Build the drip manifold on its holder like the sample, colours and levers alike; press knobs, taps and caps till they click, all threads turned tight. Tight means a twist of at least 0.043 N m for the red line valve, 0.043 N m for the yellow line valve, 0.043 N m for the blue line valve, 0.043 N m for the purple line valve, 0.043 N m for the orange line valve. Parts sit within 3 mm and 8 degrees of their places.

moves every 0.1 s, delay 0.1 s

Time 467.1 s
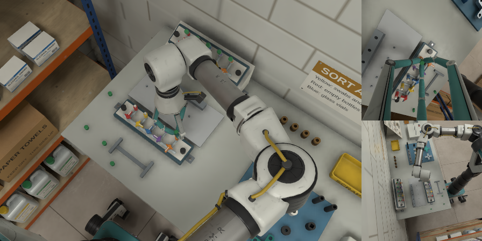C567 R501728335510598481447489416008t500490698i510506699m492505699e547637280

R500507499501500504500
R500508499
R500506499
R499503499500500501500
R499501498
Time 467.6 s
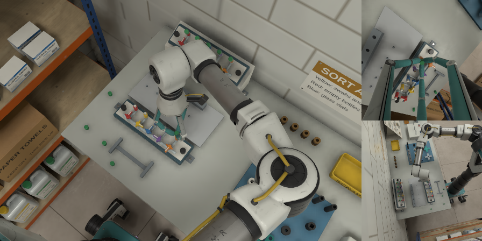C567 R501731335506598482448488416008t500490698i510506699m492505699e548639279

R499500497
R499500497501500500500
R500500497505500502500e509498487
R501500496510500505500
R501500495514500507500
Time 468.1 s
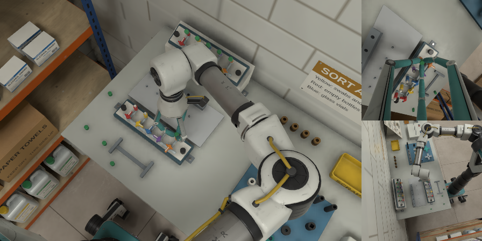C567 R501731334504599485448489415008t500490698i510506699m492505699e551639275

R501502495515500508500
R500501496511500506500
hold
hold
Rm514495495
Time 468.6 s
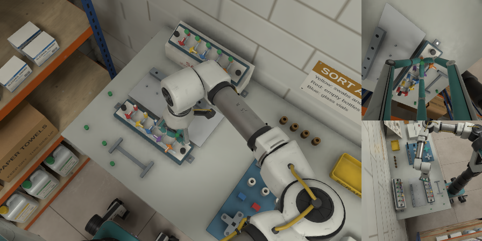C567 R501732334496600500448498414008t500490698i509506699m492505699e557640265

hold
hold
R499499500
hold
hold
Rt500504499i493496498m507497498
